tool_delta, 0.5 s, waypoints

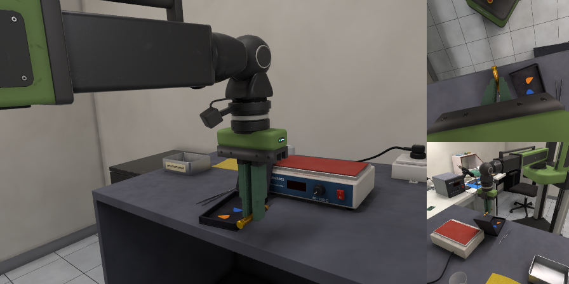R 57 216 490, 0 100 0, -76 0 65, 9. Camera 264, -1 18 98, 100 6 0

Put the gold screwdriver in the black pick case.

R462547500500499487491
